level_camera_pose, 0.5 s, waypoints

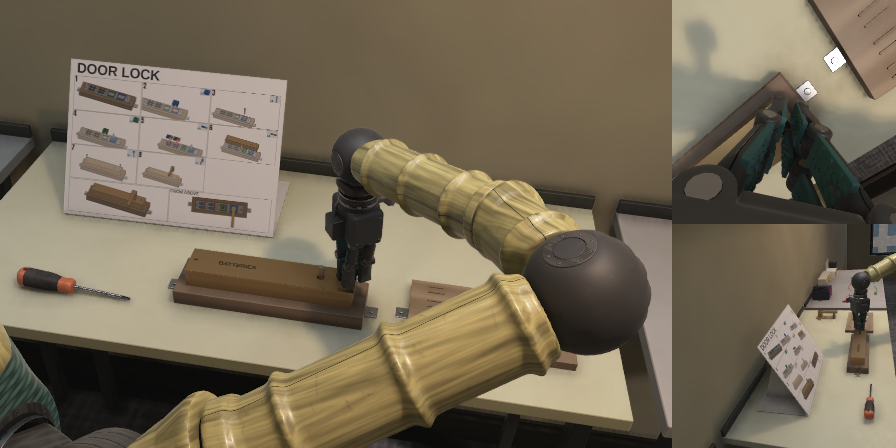R 69 826 926, 2 100 1, 42 0 -91, 7. Base. Camera 910, 3 62 79, 100 -5 0
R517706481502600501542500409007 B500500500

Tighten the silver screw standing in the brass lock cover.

R517707479502600499461500408000
